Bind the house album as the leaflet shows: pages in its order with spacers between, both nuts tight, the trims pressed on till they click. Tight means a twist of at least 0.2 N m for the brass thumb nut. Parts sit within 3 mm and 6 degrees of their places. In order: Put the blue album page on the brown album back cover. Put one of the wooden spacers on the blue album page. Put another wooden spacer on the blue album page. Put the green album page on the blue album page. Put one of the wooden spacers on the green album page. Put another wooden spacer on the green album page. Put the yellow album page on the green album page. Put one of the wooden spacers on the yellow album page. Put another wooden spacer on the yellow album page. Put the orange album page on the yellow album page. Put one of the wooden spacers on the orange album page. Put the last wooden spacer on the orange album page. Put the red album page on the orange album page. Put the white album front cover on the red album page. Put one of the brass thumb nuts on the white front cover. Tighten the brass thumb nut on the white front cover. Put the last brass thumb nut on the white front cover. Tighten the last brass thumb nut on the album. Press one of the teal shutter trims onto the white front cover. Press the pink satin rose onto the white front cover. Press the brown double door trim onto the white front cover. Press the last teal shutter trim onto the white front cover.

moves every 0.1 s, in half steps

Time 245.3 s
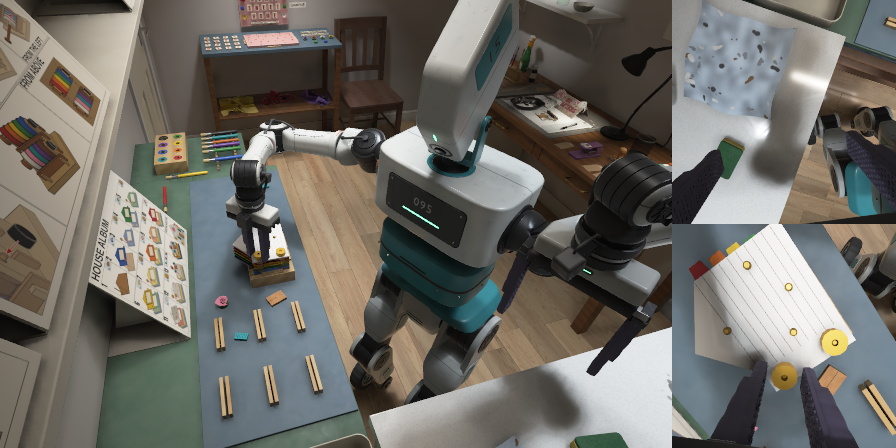C541 R453701447500600500593500463035e459651519 L581630338500600500432500573128e650583361

R500500500500480500500
hold
R500500500500500500500
hold
R500500500500500500464
hold
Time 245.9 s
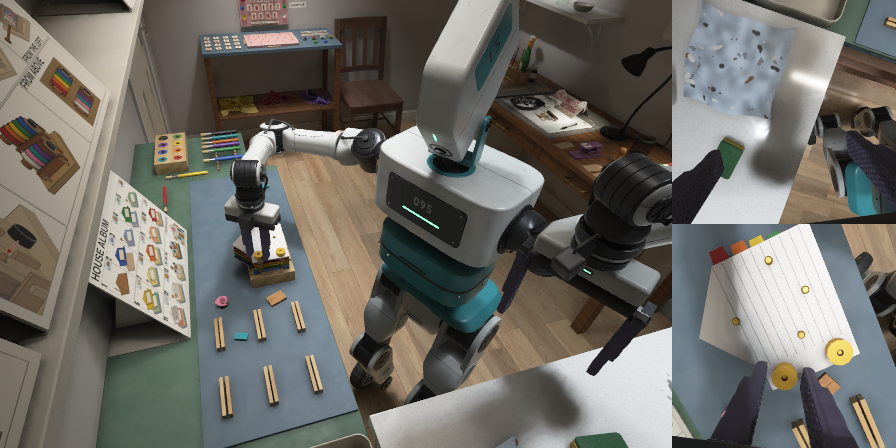C541 R453701447500600500596500471035e459651519 L581630338500600500432500573128e650583361

hold
hold
hold
hold
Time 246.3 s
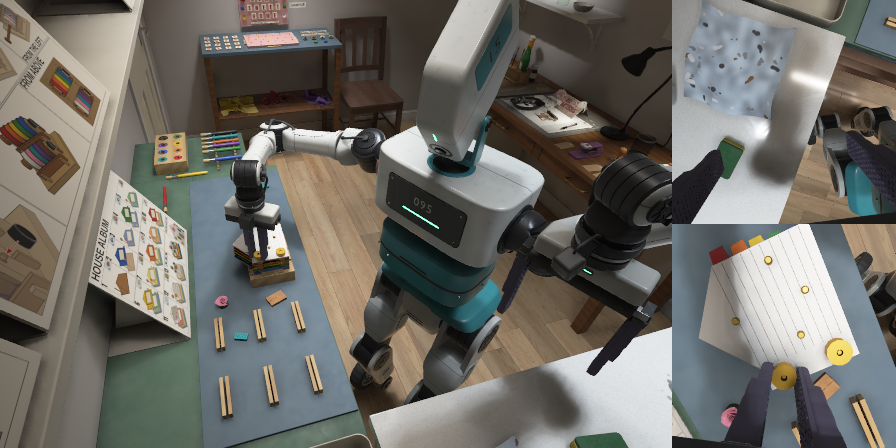C541 R453701447500600500596500471023e459651519 L581630338500600500432500573128e650583361

R498500501500508500500
R498500501500546500500
R500500500500586500500e500494500
R500500500500604500500
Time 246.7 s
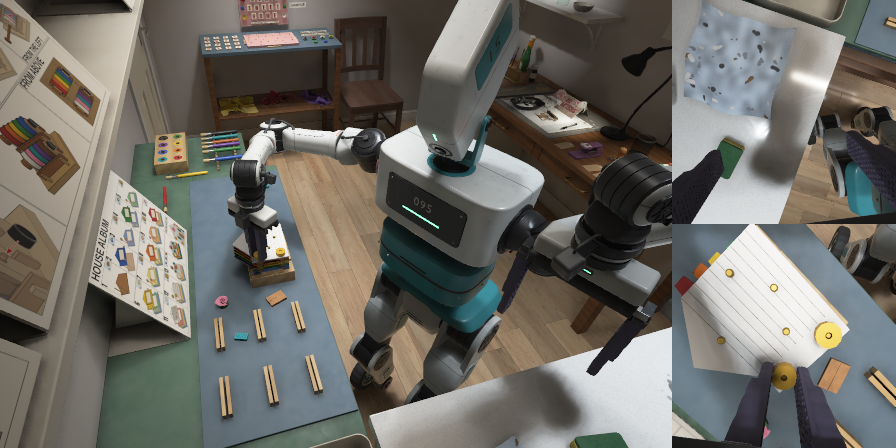C541 R453701447500600500574500433023e459650520 L581630338500600500432500573128e650583361

R500500500500608500500
R500500500500608500500
R500500500500606500500
R500500500500606500500
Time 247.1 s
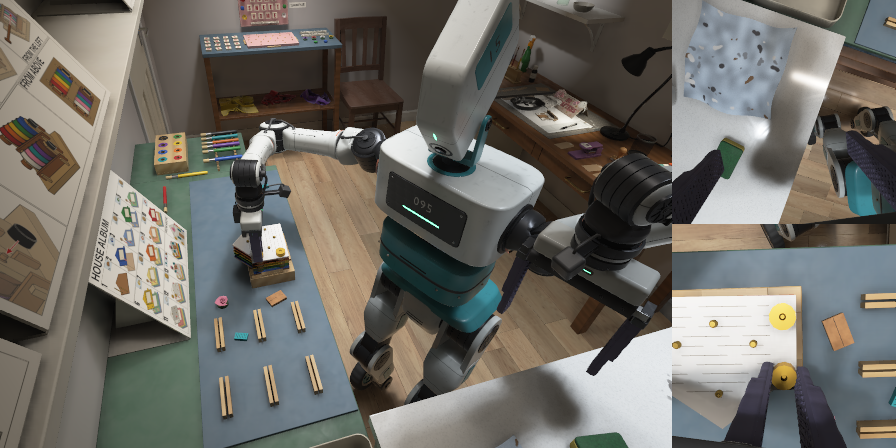C541 R453701447500600500501500400023e459650520 L581630338500600500432500573128e650583361

R500500500500606500500
R500500500500608500500
R500500500500608500500
R500500500500606500500
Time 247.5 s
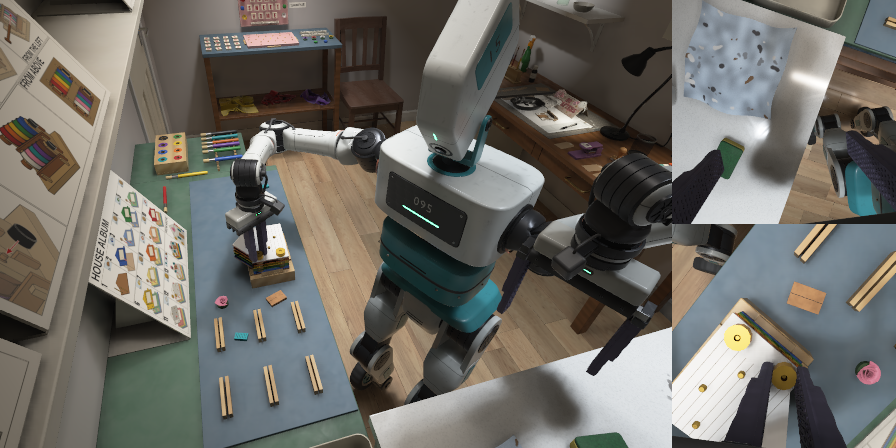C541 R453701447500600500427500431023e459651520 L581630338500600500432500573128e650583361

R500500500500606500500
R500500500500608500500
R500500500500608500500e498494496
R500500500502606499500
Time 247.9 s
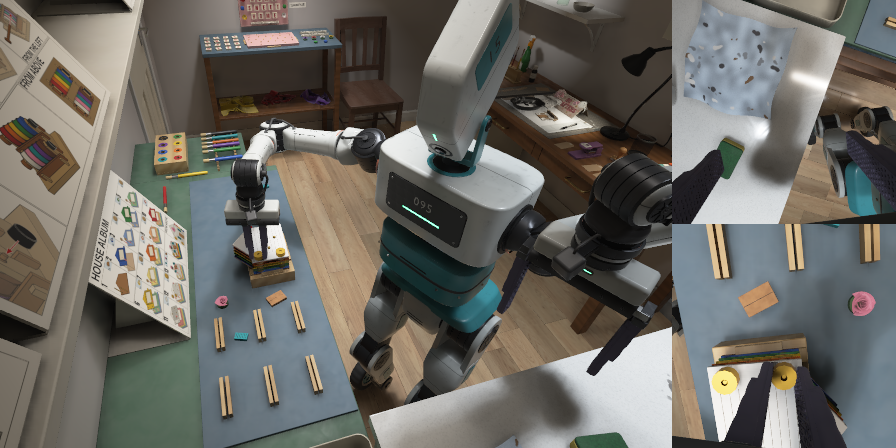C541 R453701447500600500400500506023e459650520 L581630338500600500432500573128e650583361

R500500500500606500500
R500500500500608500500
R500500500500608500500
R500500500500608500500
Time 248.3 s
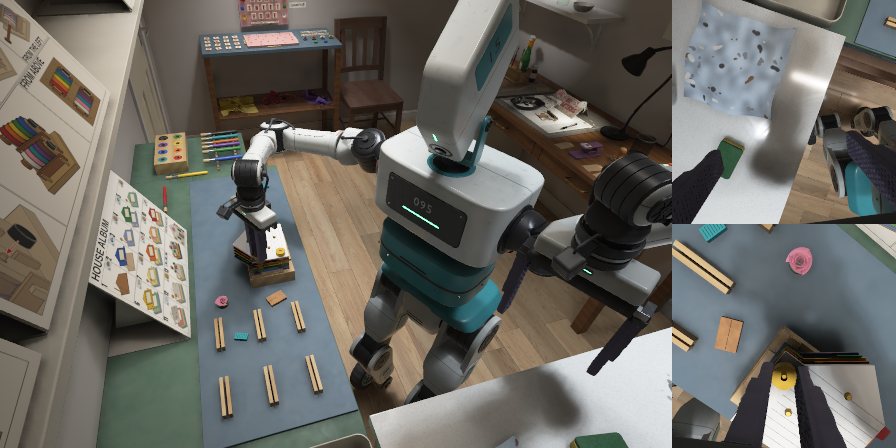C541 R453701447500600500437500578023e459651520 L581630338500600500432500573128e650583361

R500500500500608500500
R500500500500606500500
R500500500500606500500
R500500500500608500500
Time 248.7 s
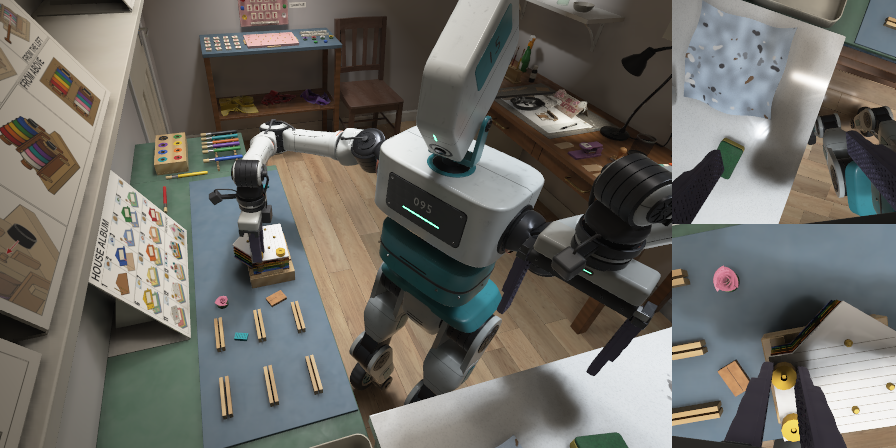C541 R453701447500600500514500599023e459651520 L581630338500600500432500573128e650583361

R500500500500608500500
R500500500500606500500
R500500500500606500500e499496498
R500500500500608500500
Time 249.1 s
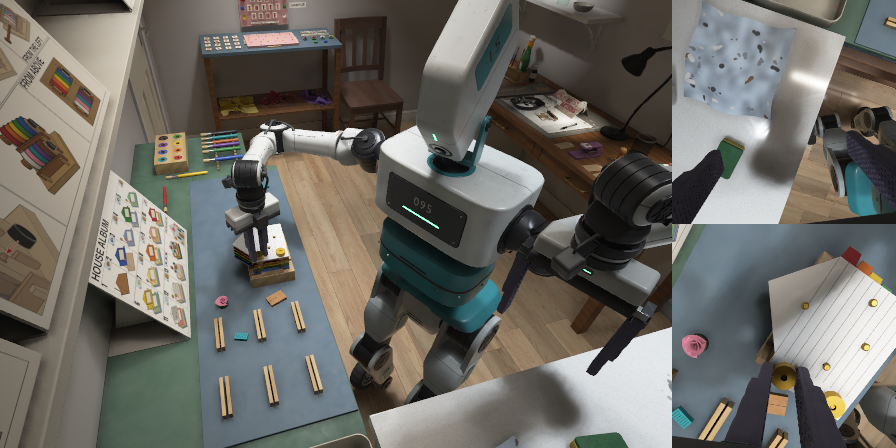C541 R453701447500600500582500557023e459651519 L581630338500600500432500573128e650583361

R498500501500600500500
R500500500500562500500
hold
hold
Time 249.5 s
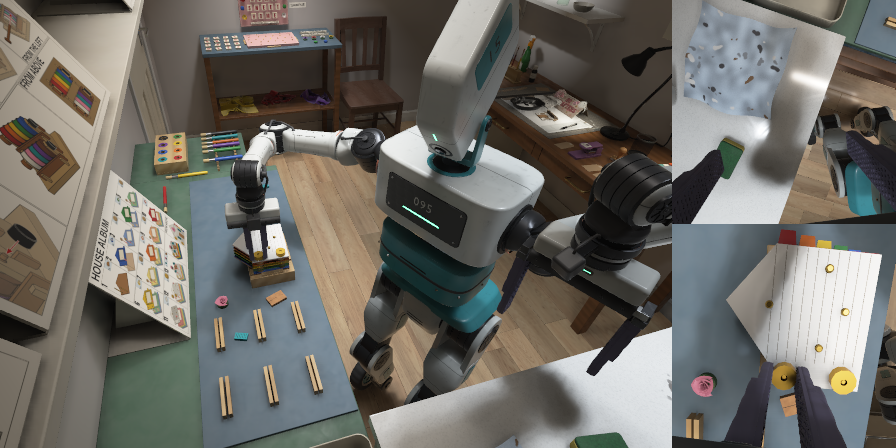C541 R453701447500600500597500523023e459651519 L581630338500600500432500573128e650583361

R500500500500500500500
R500500500500500500513
hold
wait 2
R500500500500492500500
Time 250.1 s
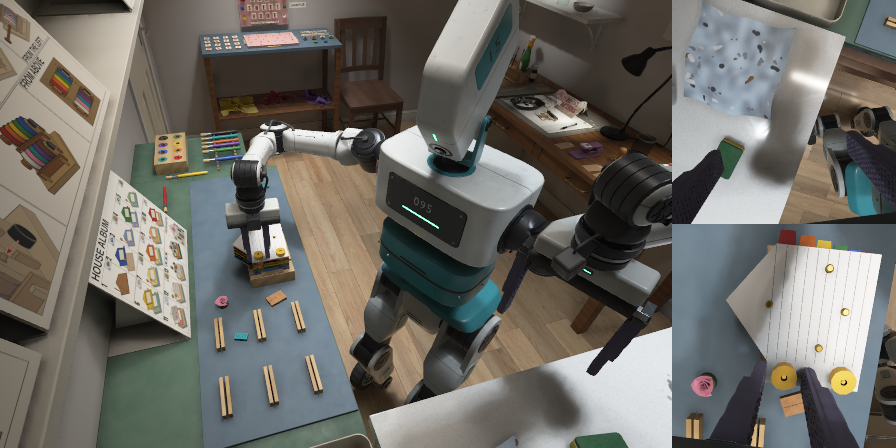C541 R453701447500600500597500523036e459651519 L581630338500600500432500573128e650583361

R500500500500454500500
R500500500500414500500
R500500500500396500500
R500500500500394500500
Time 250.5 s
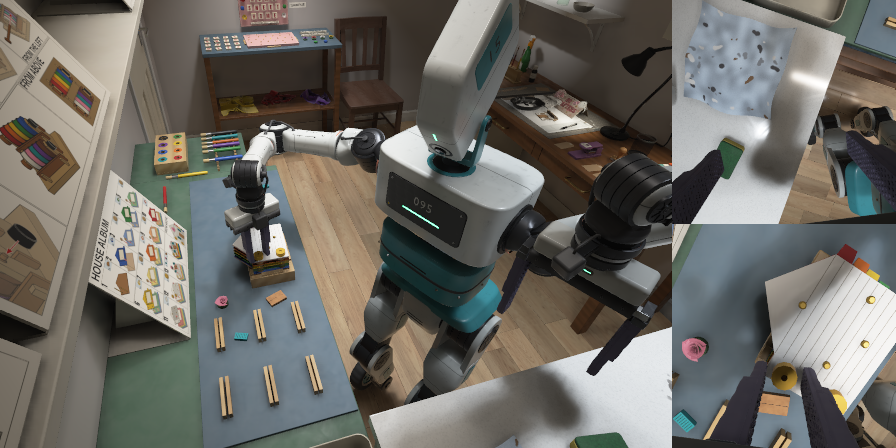C541 R453701447500600500571500570036e459651519 L581630338500600500432500573128e650583361

R500500500500394500500
R500500500500392500500
R500500500500392500500
R500500500500394500500
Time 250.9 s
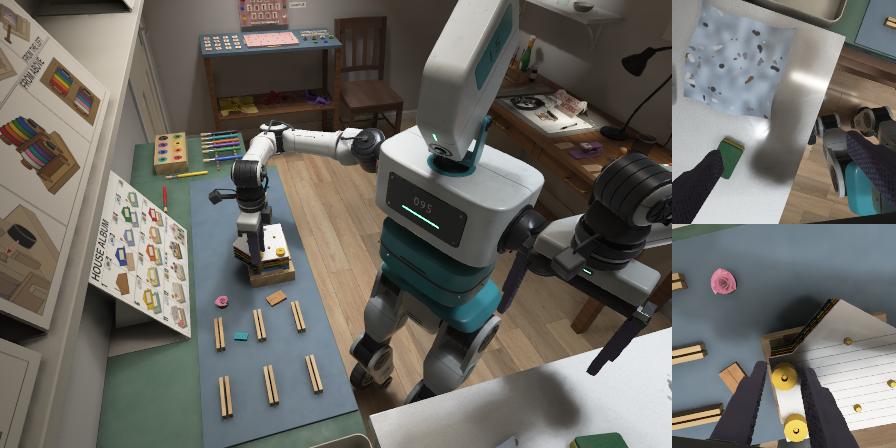C541 R453701447500600500497500600036e459652519 L581630338500600500432500573128e650583361

R500500500500394500500
R500500500499392498500
R500500500499392498500
R498500501500394500500e500492504
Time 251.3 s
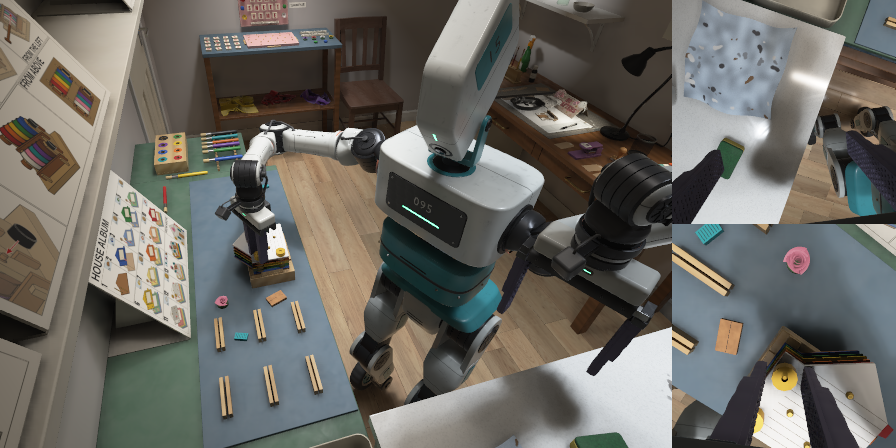C541 R453701447501600500424500565036e459652519 L581630338500600500432500573128e650583361

R498500501500394500500
R500498500500394500500
R502500499500394500500
R500502500500392500500
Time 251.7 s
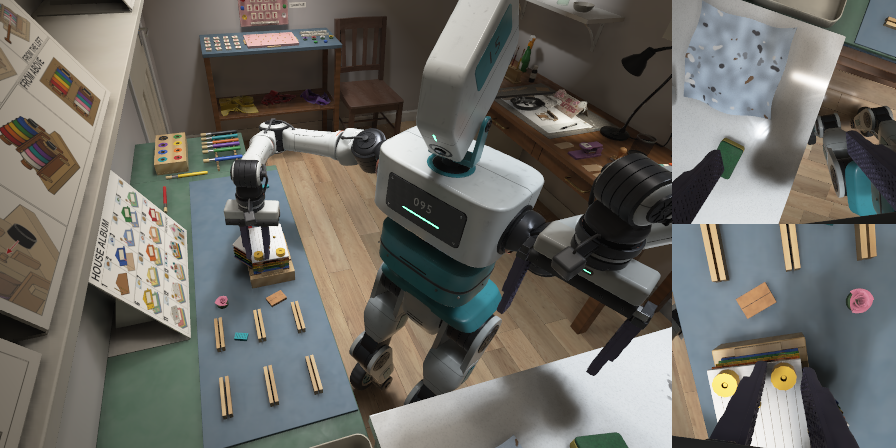C541 R453701447500600500401500490036e459651520 L581630338500600500432500573128e650583361

R500500500500392500500
R500500500500394500500
R500500500500394500500
R500500500500392500500
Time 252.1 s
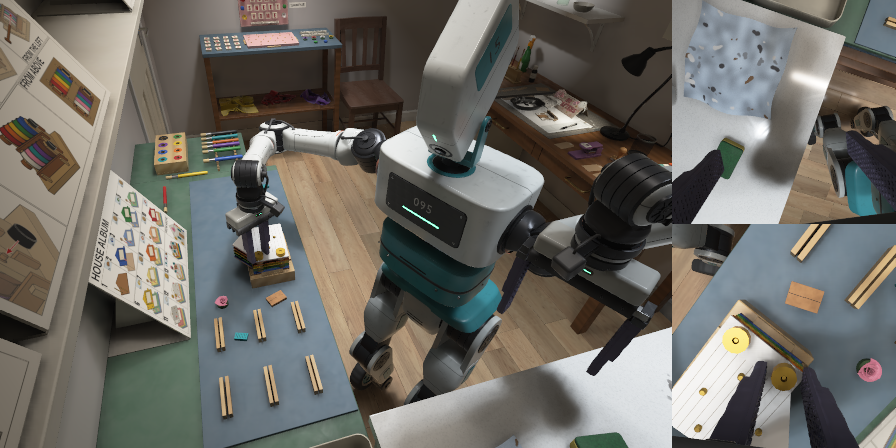C541 R453701447500600500440500420036e459651520 L581630338500600500432500573128e650583361

R500500500500392500500
R500500500500394500500
R500500500500394500500
R500500500502392499500
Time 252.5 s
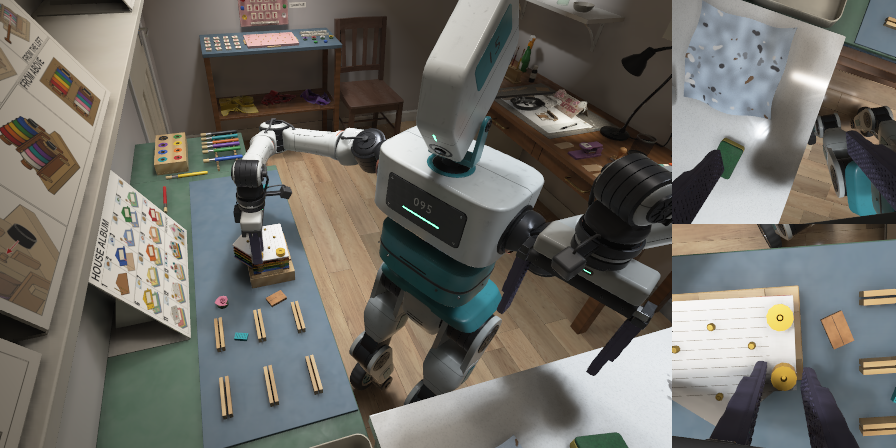C541 R453701447500600500518500402036e459651520 L581630338500600500432500573128e650583361

R500500500502392499500
R500500500500394500500
R500500500500394500500e500494500
R500500500500400500500
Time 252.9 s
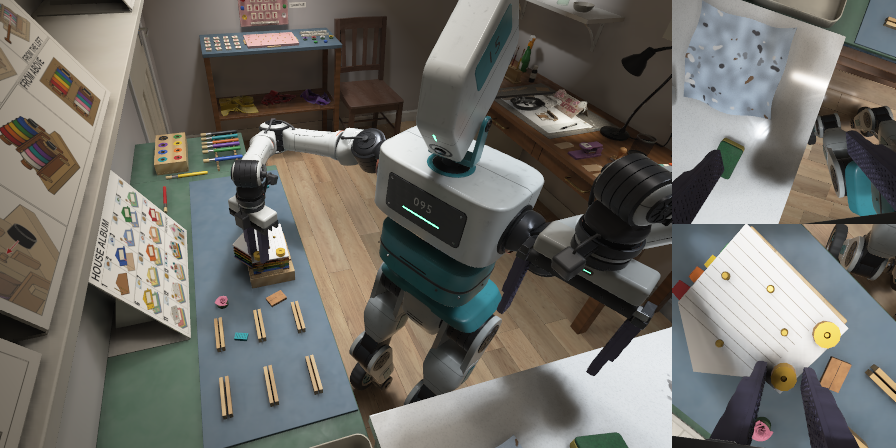C541 R453701447500600500584500446036e459650520 L581630338500600500432500573128e650583361

R500500500500438500500
hold
R500500500500498500500
hold
R500500500500500500464
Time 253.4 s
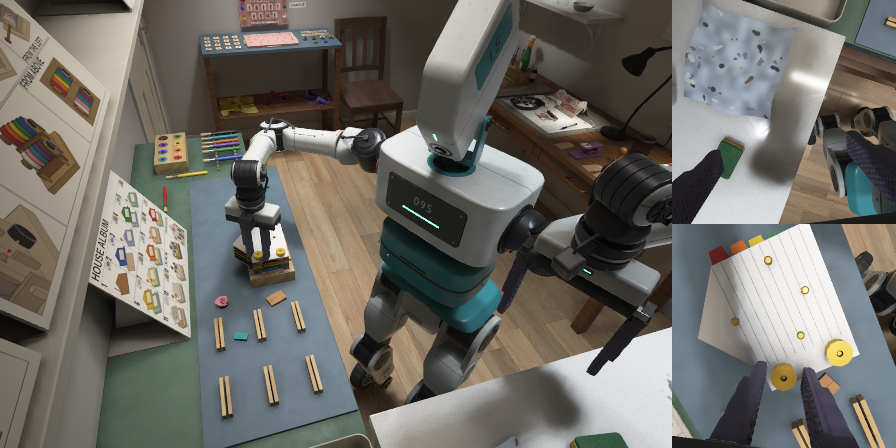C541 R453701447500600500596500471036e459650520 L581630338500600500432500573128e650583361

hold
hold
hold
hold
hold
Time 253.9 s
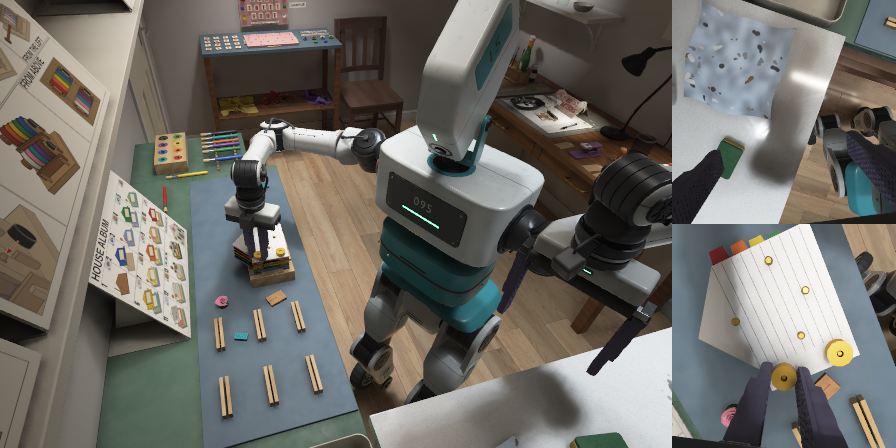C541 R453701447500600500596500472025e459650520 L581630338500600500432500573128e650583361

R500500500500508500500
R500500500500546500500
R500500500500586500500
R500500500500604500500
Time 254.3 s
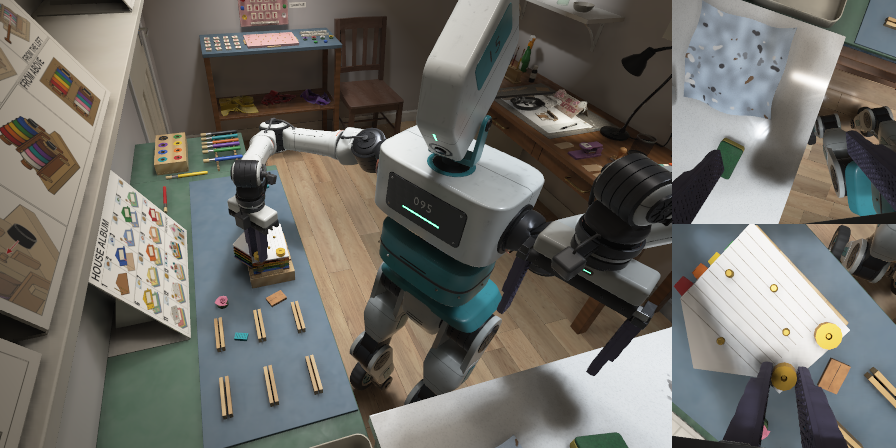C541 R453701447500600500574500433025e459650520 L581630338500600500432500573128e650583361

R500500500500608500500
R500500500500608500500
R500500500500606500500
R500500500500606500500
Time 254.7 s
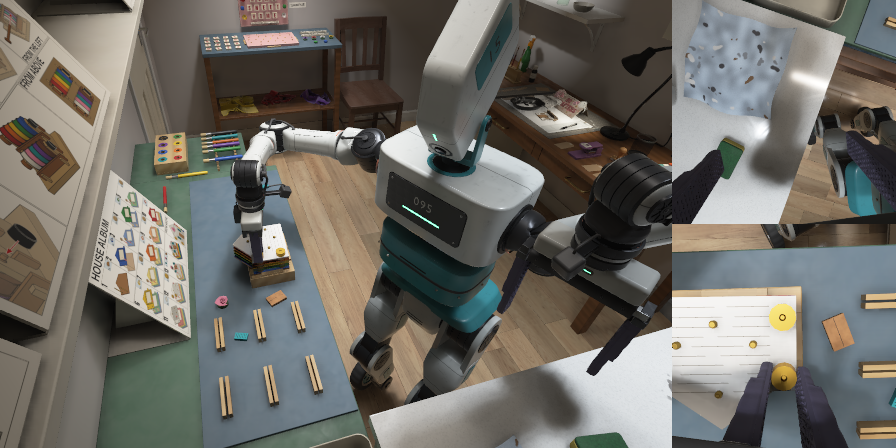C541 R453701447500600500501500400025e459651520 L581630338500600500432500573128e650583361

R500500500500608500500
R500500500500608500500e499496498
R500500500500606500500
R500500500500606500500
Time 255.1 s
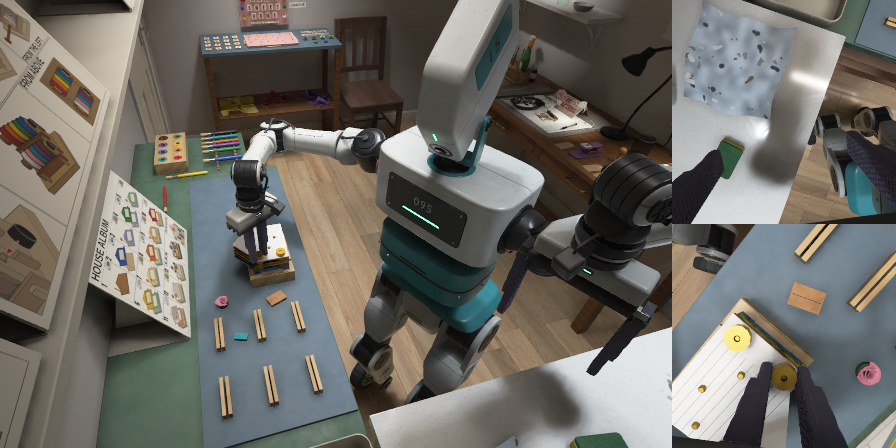C541 R453701447500600500427500431025e459650520 L581630338500600500432500573128e650583361

R500500500500608500500
R500500500500608500500
R500500500502606499500
R500500500502606499500
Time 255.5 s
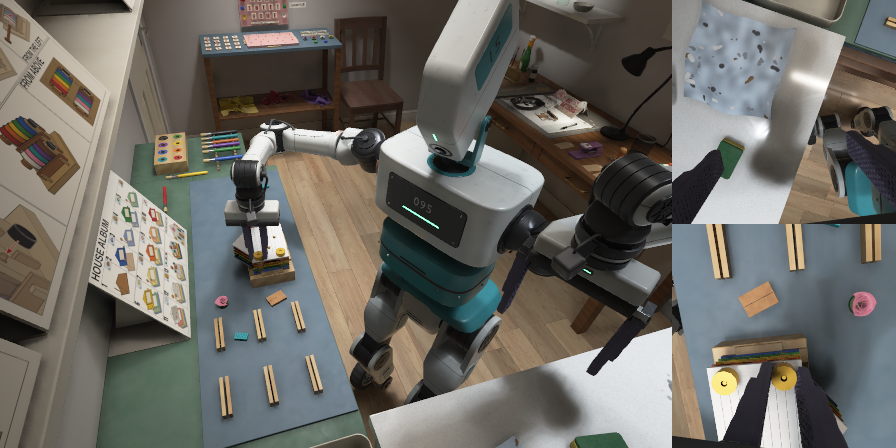C541 R453701447500600500400500506025e459651520 L581630338500600500432500573128e650583361

R500500500500608500500
R500500500500608500500
R499500498500606500500
R499500498500606500500e499496498
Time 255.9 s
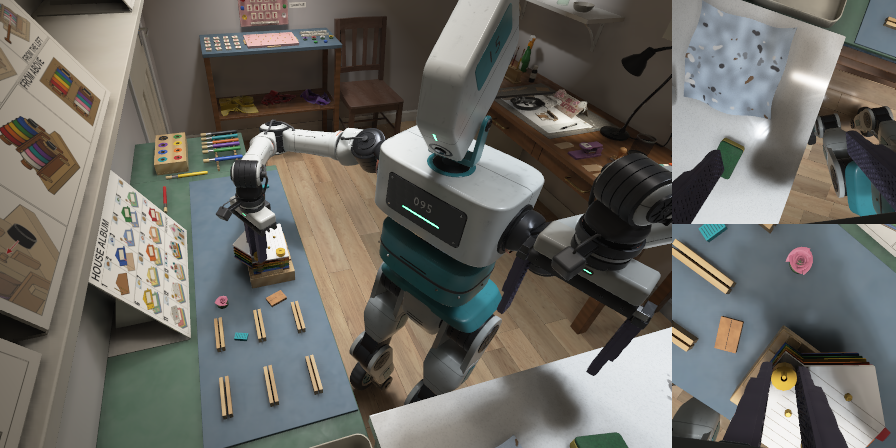C541 R453701447500600500429500571025e459652520 L581630338500600500432500573128e650583361

R500500500500608500500
R498500501500608500500
R500500500500606500500
R500500500501608502500
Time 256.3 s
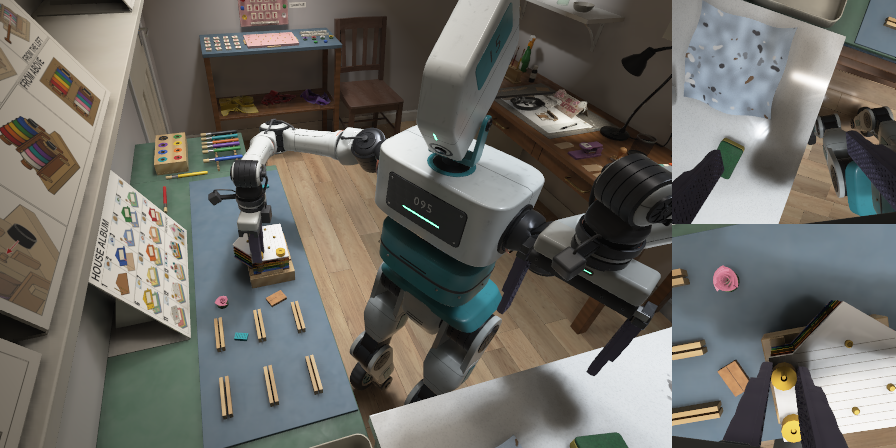C541 R453701447500600500514500599025e459651520 L581630338500600500432500573128e650583361

R500500500500608500500
R500500500500606500500
R500500500500606500500
R500500500500608500500
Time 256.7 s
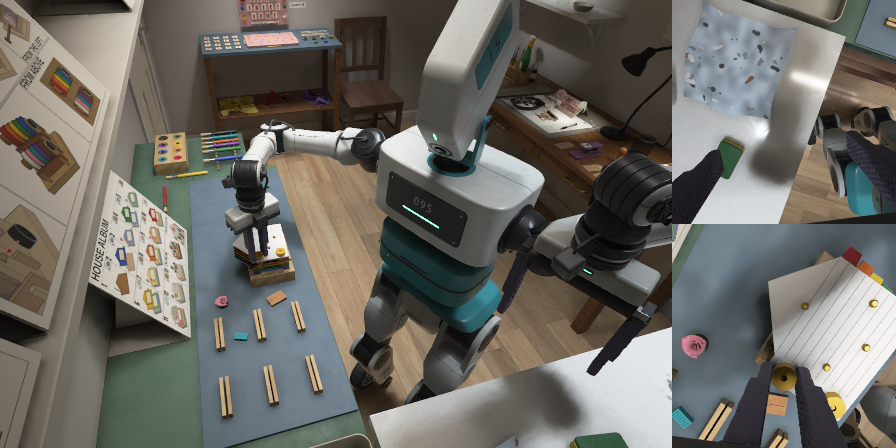C541 R453702447500600500582500557025e459652520 L581630338500600500432500573128e650583361

R500500500500600500500
R500500500500562500500
hold
hold
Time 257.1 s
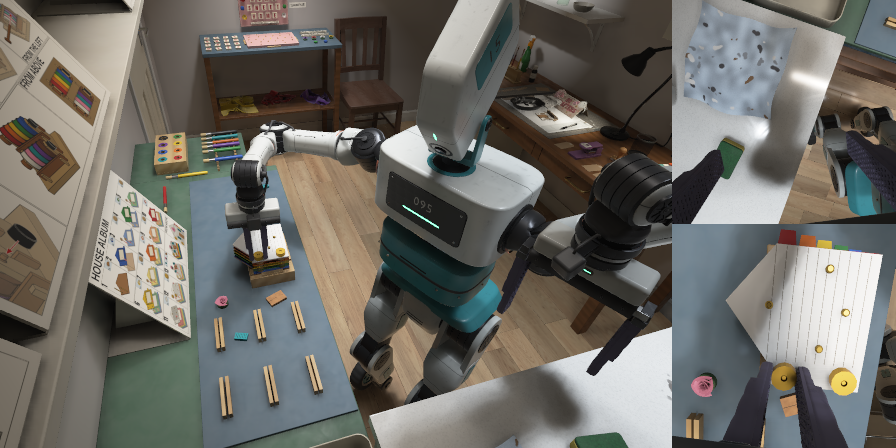C541 R453702447500600500597500523025e459652520 L581630338500600500432500573128e650583361

hold
R500500500500500500511
hold
hold
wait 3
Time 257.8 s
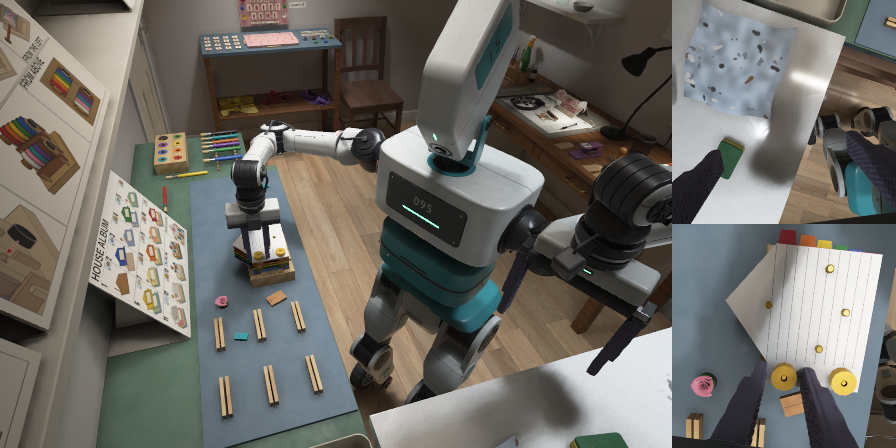C541 R453702447500600500597500523036e459652520 L581630338500600500432500573128e650583361

R500500500500476500500
R500500500502432499500e497492499
R500500500502402499500
R500500500500394500500
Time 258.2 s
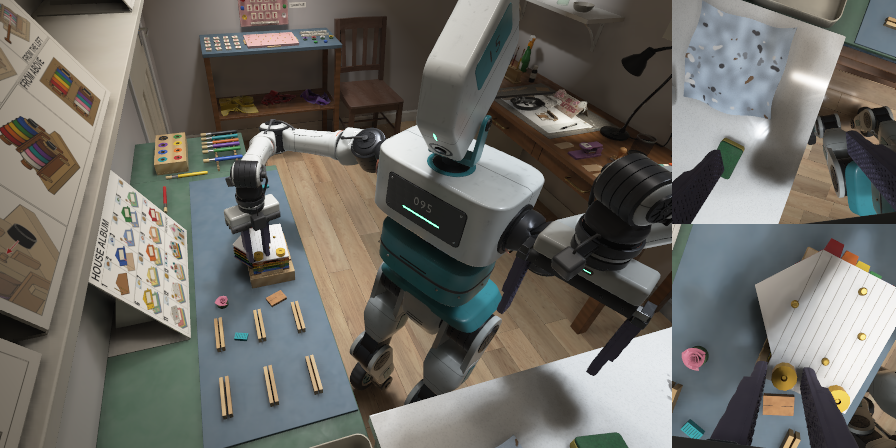C541 R453701447500600501578499562036e459651519 L581630338500600500432500573128e650583361

R500500500500394500500
R500500500500394500500
R500500500499392498500
R500500500499392498500
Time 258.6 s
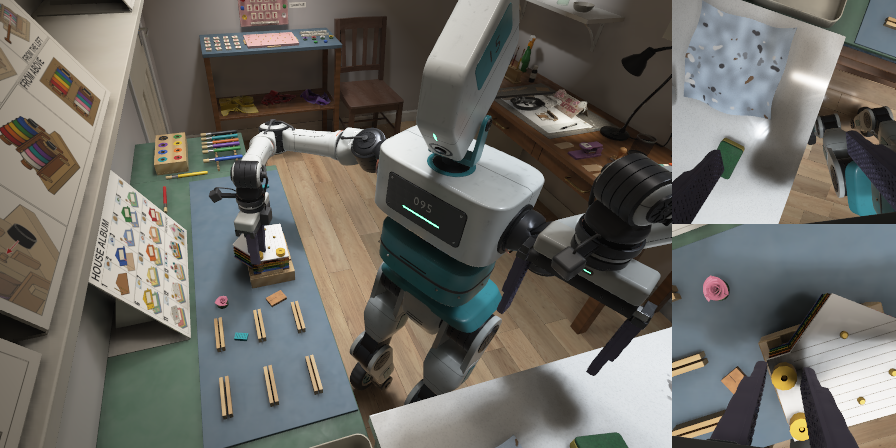C541 R453701447500600501507499600036e459651519 L581630338500600500432500573128e650583361

R500500500498394501500
R500500500498394501500
R500500500500392500500
R500500500500392500500
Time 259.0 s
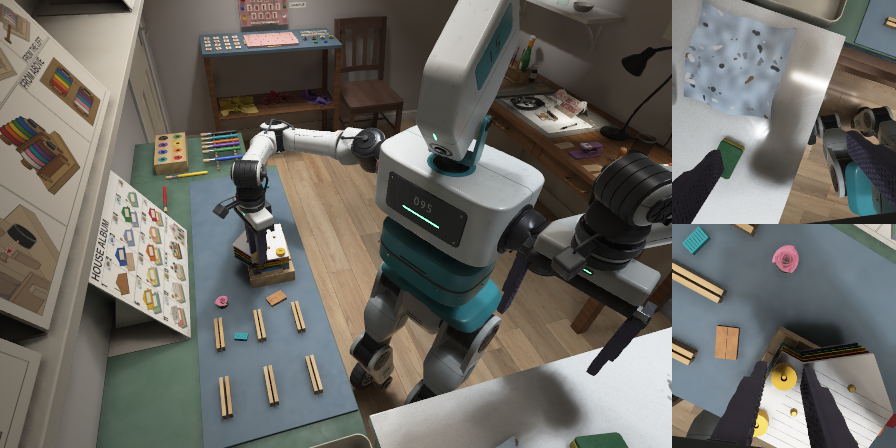C541 R453701447500600500432500573036e459651520 L581630338500600500432500573128e650583361

R500500500500394500500
R500500500500394500500
R500500500500392500500
R500500500500392500500
